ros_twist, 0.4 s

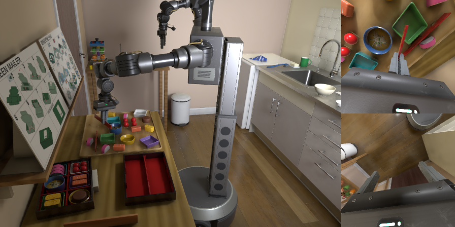R 365 -483 348, 0 0 -100, 0 100 0, 110. L 576 342 87, 9 10 -99, 66 74 14, 3. Base. Camera 79 1567 753, 9 -90 -43, -99 -11 2

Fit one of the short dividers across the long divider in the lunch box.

right_twist: {linear: {x: 0.000, y: 0.000, z: 0.000}, angular: {x: 0.00, y: 0.00, z: 0.00}}
right_gripper: {position: 0.110}
left_twist: {linear: {x: -0.142, y: 0.190, z: 0.005}, angular: {x: -0.05, y: 0.03, z: 0.53}}
left_gripper: {position: 0.000}
cmd_vel: {linear: {x: 0.000, y: 0.000}, angular: {z: 0.000}}
